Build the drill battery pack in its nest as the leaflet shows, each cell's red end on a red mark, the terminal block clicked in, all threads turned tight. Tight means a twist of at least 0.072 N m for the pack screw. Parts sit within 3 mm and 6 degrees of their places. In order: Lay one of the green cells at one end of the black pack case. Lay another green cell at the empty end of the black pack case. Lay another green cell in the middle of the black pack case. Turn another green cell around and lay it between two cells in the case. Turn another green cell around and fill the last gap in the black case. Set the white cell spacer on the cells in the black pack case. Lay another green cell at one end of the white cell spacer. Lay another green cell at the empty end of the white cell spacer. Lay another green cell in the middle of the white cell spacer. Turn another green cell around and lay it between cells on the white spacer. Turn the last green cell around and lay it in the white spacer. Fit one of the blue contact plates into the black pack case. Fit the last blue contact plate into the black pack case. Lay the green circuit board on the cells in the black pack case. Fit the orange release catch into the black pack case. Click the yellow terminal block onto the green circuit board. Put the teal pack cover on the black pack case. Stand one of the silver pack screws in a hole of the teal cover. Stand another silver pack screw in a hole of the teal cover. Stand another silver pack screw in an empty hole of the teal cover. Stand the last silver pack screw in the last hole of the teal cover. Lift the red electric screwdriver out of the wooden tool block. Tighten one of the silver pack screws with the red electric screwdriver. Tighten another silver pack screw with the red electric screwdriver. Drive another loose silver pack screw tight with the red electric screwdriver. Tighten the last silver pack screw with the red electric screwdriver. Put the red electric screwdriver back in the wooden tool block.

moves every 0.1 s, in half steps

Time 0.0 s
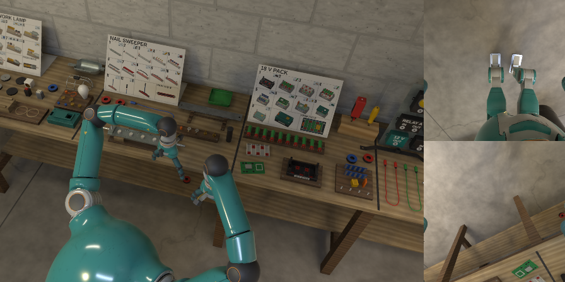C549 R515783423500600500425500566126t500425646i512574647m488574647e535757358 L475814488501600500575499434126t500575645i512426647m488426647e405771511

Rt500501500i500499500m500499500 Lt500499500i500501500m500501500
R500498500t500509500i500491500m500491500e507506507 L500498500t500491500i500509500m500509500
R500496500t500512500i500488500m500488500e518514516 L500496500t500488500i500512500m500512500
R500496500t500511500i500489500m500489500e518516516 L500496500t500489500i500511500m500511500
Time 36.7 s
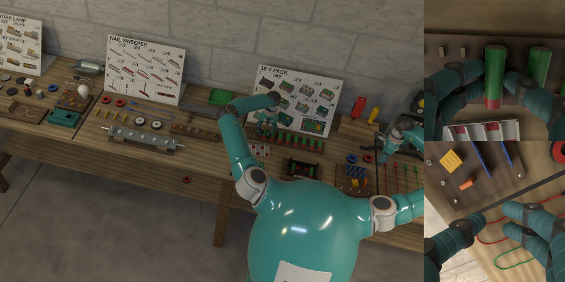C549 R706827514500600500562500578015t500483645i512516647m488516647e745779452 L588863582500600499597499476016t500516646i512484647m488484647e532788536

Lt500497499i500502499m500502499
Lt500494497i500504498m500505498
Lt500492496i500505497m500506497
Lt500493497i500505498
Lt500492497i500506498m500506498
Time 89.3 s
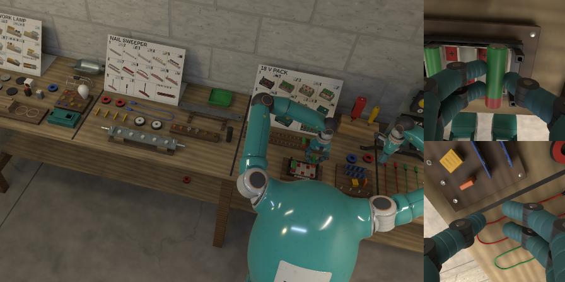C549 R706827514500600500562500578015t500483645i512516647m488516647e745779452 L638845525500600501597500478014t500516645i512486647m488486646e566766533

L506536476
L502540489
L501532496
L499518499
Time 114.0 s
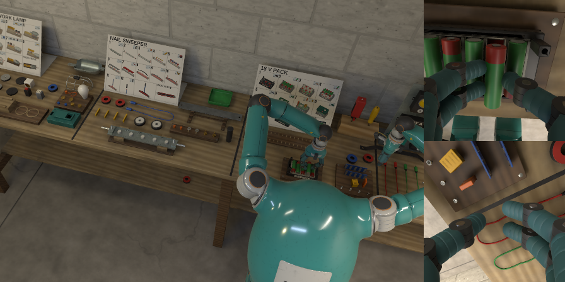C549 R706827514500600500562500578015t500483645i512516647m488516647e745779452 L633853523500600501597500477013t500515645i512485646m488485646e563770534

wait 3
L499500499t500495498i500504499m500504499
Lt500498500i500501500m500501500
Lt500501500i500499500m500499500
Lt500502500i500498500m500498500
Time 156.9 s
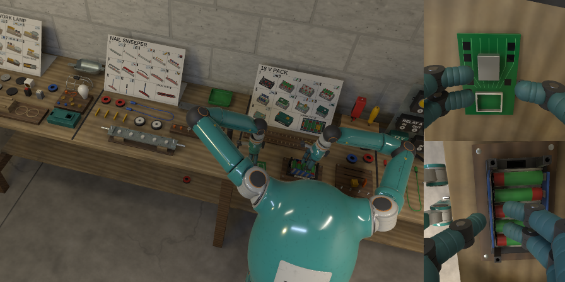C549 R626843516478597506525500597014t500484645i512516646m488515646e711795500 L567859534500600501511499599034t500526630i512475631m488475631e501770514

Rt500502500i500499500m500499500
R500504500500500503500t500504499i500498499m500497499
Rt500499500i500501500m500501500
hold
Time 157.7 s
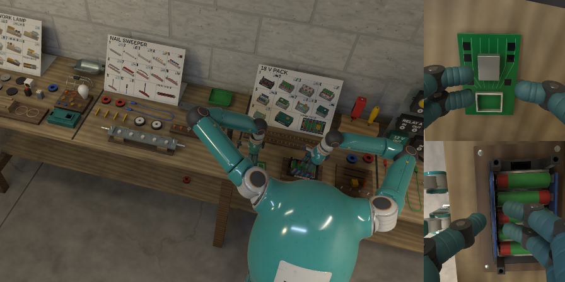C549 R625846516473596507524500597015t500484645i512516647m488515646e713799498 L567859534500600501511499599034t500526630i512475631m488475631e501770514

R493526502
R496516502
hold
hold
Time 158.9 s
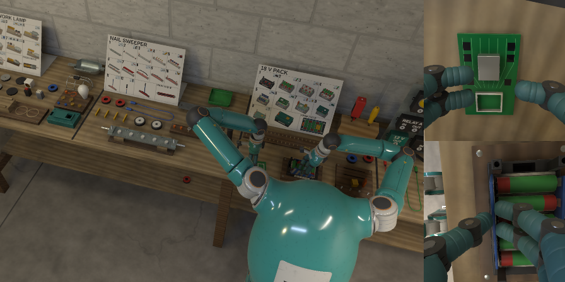C549 R624851516473596507524500597000t500490646i512508647m488508647e713801499 L567859534500600501511499599034t500526630i512475631m488475631e501770514

Rt500506497i500495497m500497498
Rt500510495i500493497m500495497
Rt500509496i500493497
hold
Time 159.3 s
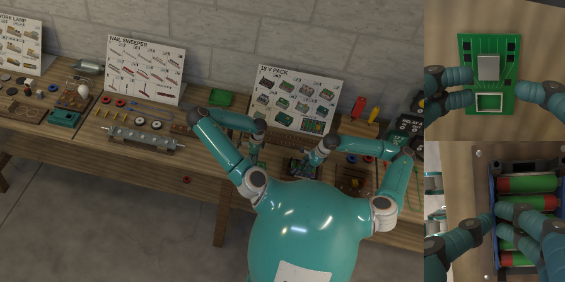C549 R624851516473596507525500597000t500492645i512507647m488508646e713801499 L567859534500600501511499599034t500526630i512475631m488475631e501770514

R497494500498500496500
R494488500498500490500
R497486500497500486500
R500488500497500486500
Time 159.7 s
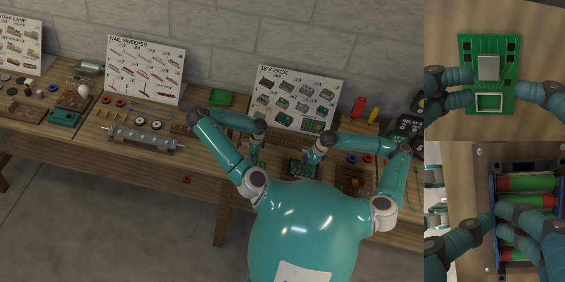C549 R624849516479598505525500597000t500492645i512507646m488508646e709798501 L567859534500600501511499599034t500526630i512475631m488475631e501770514

R503494500497500489500
R506500500497500489500
R507502498
R503502500500500494500e494488503
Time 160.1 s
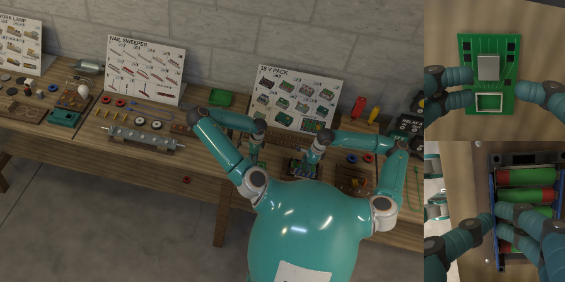C549 R625848516487599503525500597000t500492645i512507646m488508646e706796503 L567859534500600501511499599034t500526630i512475631m488475631e501770514

R499504501498500490500
R493508502495500485500
R492510500496500483500
R493510502498500487500
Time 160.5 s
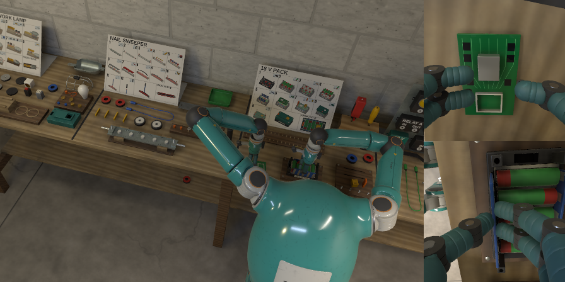C549 R624850516497600501524500597000t500492645i512507646m488508646e700794506 L567859534500600501511499599034t500526630i512475631m488475631e501770514

R496512502498500493500
R497512500
R499508499
hold
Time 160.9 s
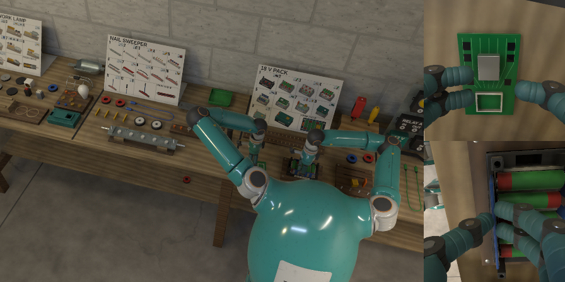C549 R623852516499600500525500597000t500492645i512507646m488508646e697794507 L567859534500600501511499599034t500526630i512475631m488475631e501770514

hold
hold
Rt500504499i500497499m500497499
Rt500501500i500499500m500499500
Rt500499500i500502500m500502500
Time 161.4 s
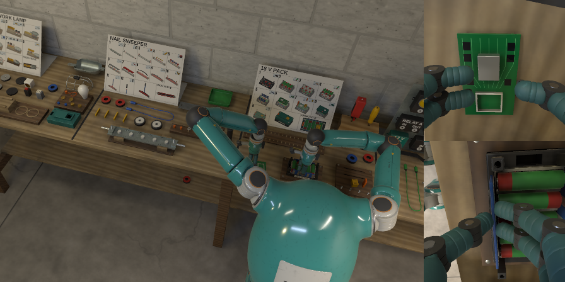C549 R623852516499600500525500597000t500491646i512508647m488508647e697794507 L567859534500600501511499599034t500526630i512475631m488475631e501770514

Rt500497500i500503500m500503500
Rt500496499i500504499m500504499
Rt500495500i500505500m500505500
hold
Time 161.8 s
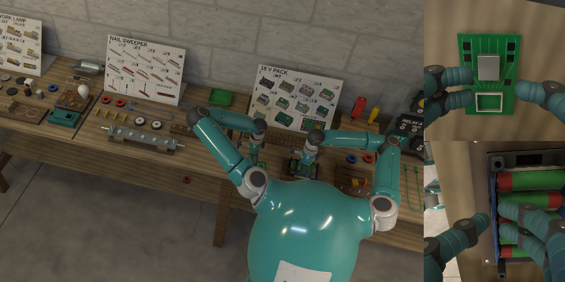C549 R623852516499600500525500597009t500486645i512512646m488513646e697794507 L567859534500600501511499599034t500526630i512475631m488475631e501770514

hold
hold
Ri500501500
hold
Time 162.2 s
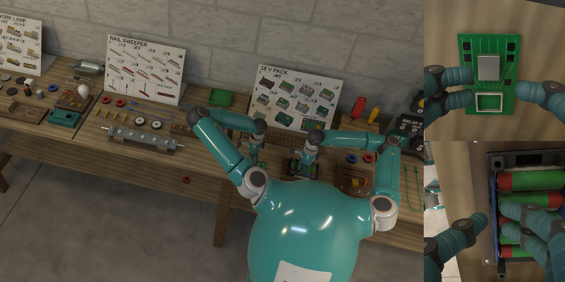C549 R623852516499600500525500597012t500485646i512514647m488514646e697794507 L567859534500600501511499599034t500526630i512475631m488475631e501770514

hold
hold
hold
hold
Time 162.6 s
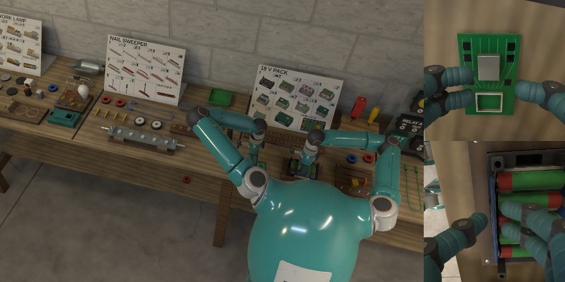C549 R623852516499600500525500597012t500485646i512514647m488514646e697794507 L567859534500600501511499599034t500526630i512475631m488475631e501770514

hold
R503490500500502500500
R511478500500506500500t500497500i500503500m500503500
R532476497500518500500
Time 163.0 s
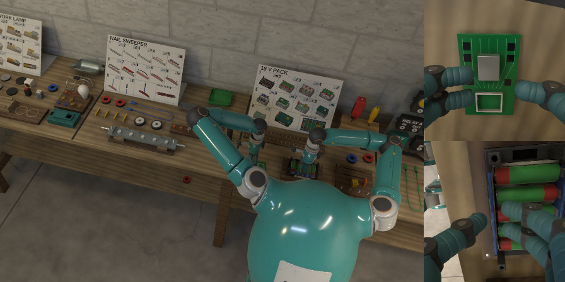C549 R625849516499600500528500596014t500484646i512515647m488515646e698793506 L567859534500600501511499599034t500526630i512475631m488475631e501770514

R555480493500534500500
R585488491500552500500
R607494487499566499500
R618498484499572499500
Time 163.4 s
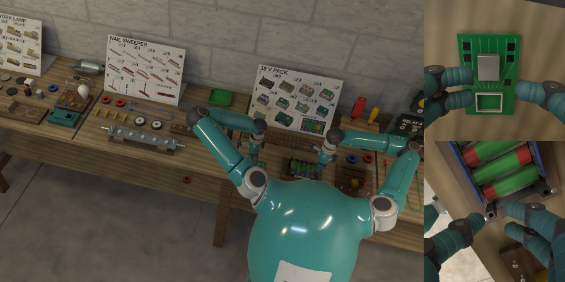C549 R644847514500600500565500576018t500482646i512517647m488517647e714791497 L567859534500600501511499599034t500526630i512475631m488475631e501770514

R621498484500574500500e598484414
R623498485500574500500e592480403
R623498485499574499500e581480398
R620498485499574499500
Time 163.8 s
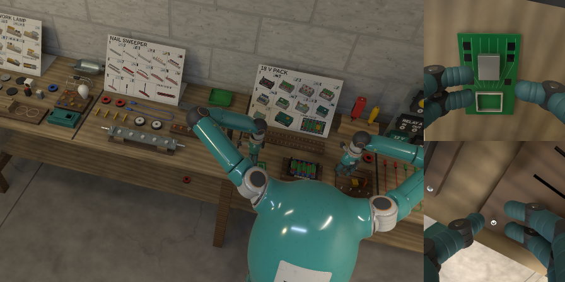C549 R668846511499600501593500537018t500482646i512517647m488517647e734787477 L567858534500600501511499599034t500526630i512475631m488475631e501770513

R620500485499574499500
R610500487499566499500
R597498489499558499500
R566498493499540499500
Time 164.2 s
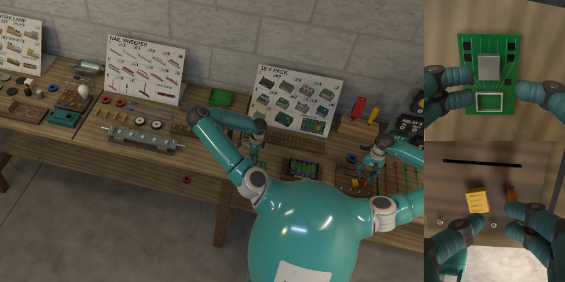C549 R694846507500600500599500483018t500482646i512517647m488517647e745784455 L567859534500600501511499599034t500526630i512475631m488475631e501770514

R539500496500524500500
R518500498500512500500
hold
hold
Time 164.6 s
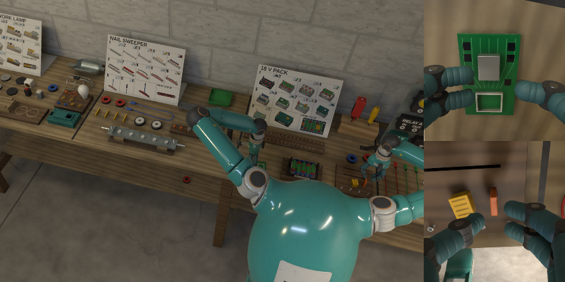C549 R697846507500600500597500475018t500482646i512517647m488517647e746783450 L567859534500600501511499599034t500526630i512475631m488475631e501770514

hold
hold
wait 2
L500510497500498500500
L500520494500496500500
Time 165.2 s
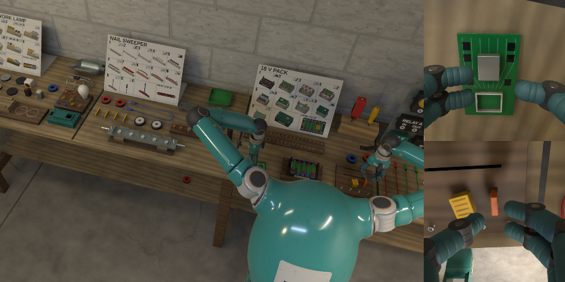C549 R697846507500600500597500475018t500482646i512517647m488517647e746783451 L567859534500600501511499599034t500526630i512475631m488475631e501770514

L500532492500494500500
L498540493500494500500
L500536497
L500526500
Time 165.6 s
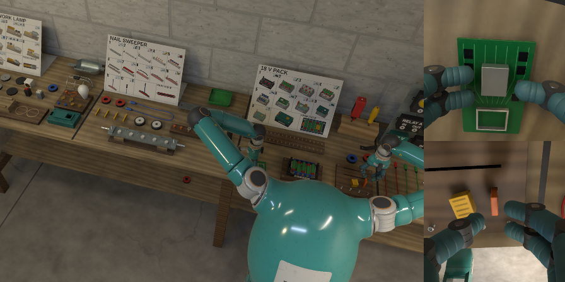C549 R697846507500600500597500475018t500482646i512517647m488517647e746783451 L567867533500600500507500600034t500526630i512475631m488475631e503773516

L500516500
hold
Lt500499500
Lt500497500i500504500m500504500
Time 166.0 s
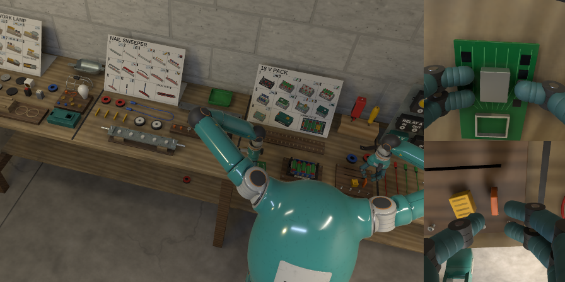C549 R697846507500600500597500475018t500482646i512517647m488517647e746783451 L567868533500600501507499600033t500526629i512475630m488476630e503774517

Lt500496500i500505500m500505500
Lt500496500
L499504499t500497500i500505500m500505500
Lt500497500i500504500m500504500
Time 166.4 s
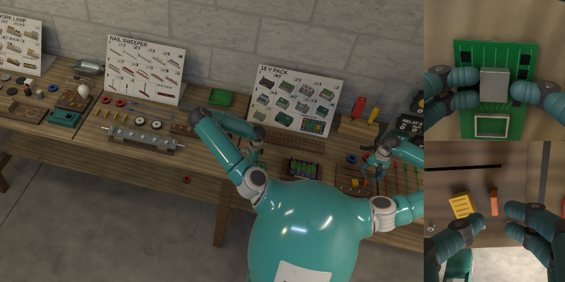C549 R697846507500600500597500475018t500482646i512517647m488517647e746783451 L567869533500600501507499600025t500522629i512480630m488480630e503774517

Li500504501m500504501
Lt500497501i500499501m500499501
Lt500501500i500501500m500501500
Lt500497499i500503499m500503499
Lt500495497i500506498m500506498
Lt500494497i500506498m500506498
Lt500493497i500507498m500507498
hold
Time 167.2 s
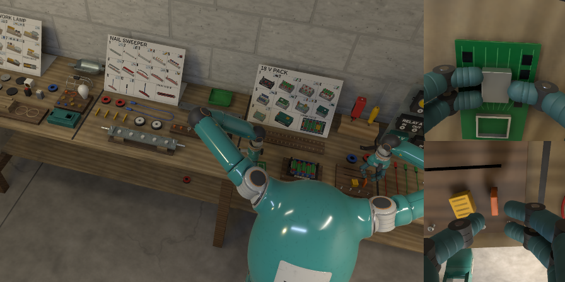C549 R697846507500600500597500475018t500482646i512517647m488517647e746783451 L567869532500600501507499600019t500520629i512483630m488483630e503774517

L499502501
hold
L499500501
L499490501
L501474501
L513452504500506500500
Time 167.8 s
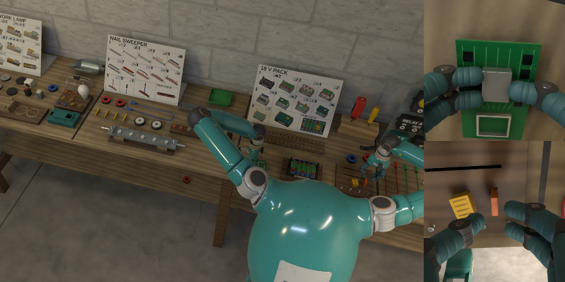C549 R697846507500600500597500475018t500482646i512517647m488517647e746783451 L567865533500600500507500600019t500520629i512484630m488484630e502773516

L526438507500512500500e513470498
L540432512500516500500
L546434515500520500500
L539450511500516500500
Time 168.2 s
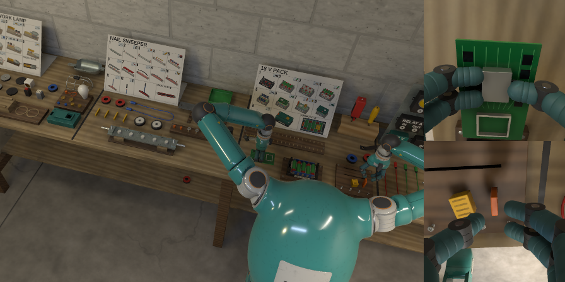C549 R697846507500600500597500475018t500482646i512517647m488517647e746783450 L576851536500600501520499598019t500520629i512484630m488484630e507767517

L524468506500510500500
L511486502
hold
hold
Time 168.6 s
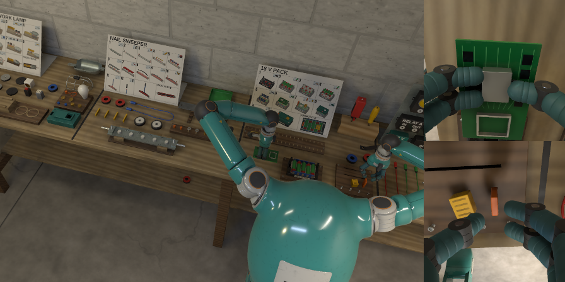C549 R697846507500600500597500475018t500482646i512517647m488517647e746783451 L578848536500600501523499597019t500520629i512484630m488484630e509766518

L514500497
L534500493
L566502485e564488534
L594502478e588484543
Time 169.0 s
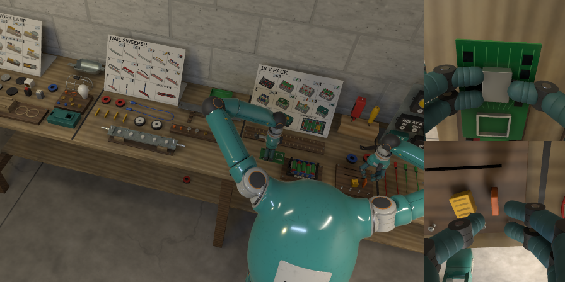C549 R697846507500600500597500475018t500482646i512517647m488517647e746783451 L588848534500600501523499597019t500520629i512484630m488484630e516764522

L616500471e612486546
L623502469499500499500e622494542
L621500472e622494530
L605502474e604496517
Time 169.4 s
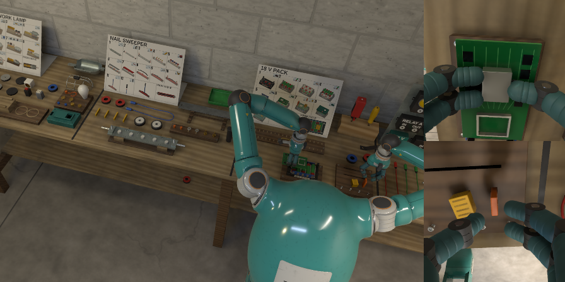C549 R697846507500600500597500475018t500482646i512517647m488517647e746783451 L614848527500600500523500597019t500520629i512484630m488484630e542762531

L577502481
L548500487
L520500494499500499500
hold
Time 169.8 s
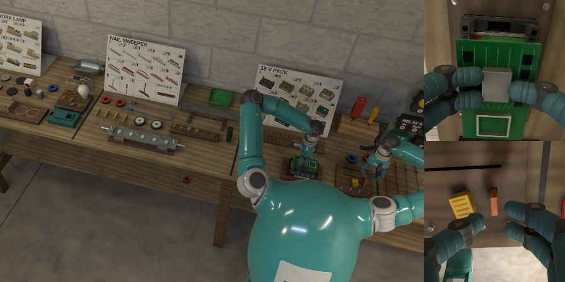C549 R697846507500600500597500475018t500482646i512517647m488517647e746783451 L623849525500600499523500597019t500520629i512484630m488484630e554762532

hold
hold
L499508501501500499500
L499514501
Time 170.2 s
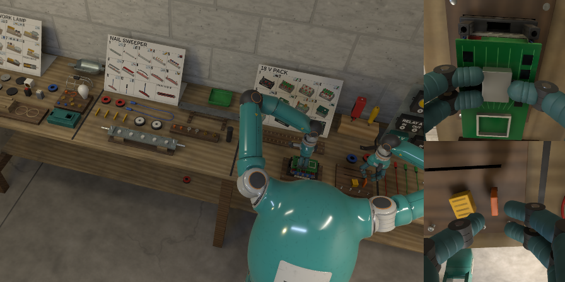C549 R697846507500600500597500475018t500482646i512517647m488517647e746783451 L623850525501600500523500597019t500520629i512484630m488484630e553763532

L497510500
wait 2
L500500500
hold
L501506501
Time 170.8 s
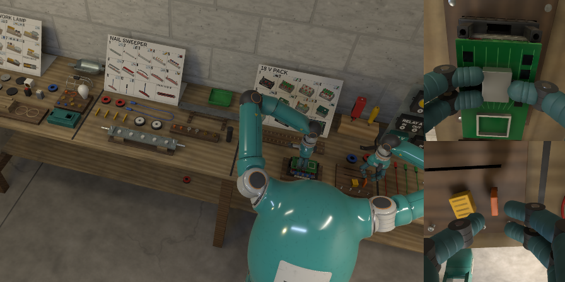C549 R697846507500600500597500475018t500482646i512517647m488517647e746783450 L622851525501600500523500597019t500520629i512484630m488484630e553763532

L503512500
L503514500
L501512499
L500512500
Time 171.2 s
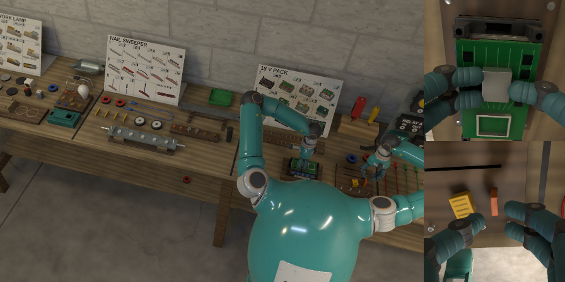C549 R697846507500600500597500475018t500482646i512517647m488517647e746783451 L623853525501600500523500597019t500520629i512484630m488484630e554765533

L500512500
L500510500
L500508500
L500506500
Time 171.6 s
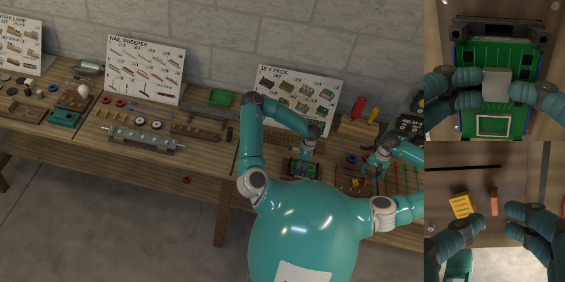C549 R697846507500600500597500475018t500482646i512517647m488517647e746783451 L623856525501600500523500597019t500520629i512484630m488484630e555766533

hold
hold
Li500506497m500507496
hold
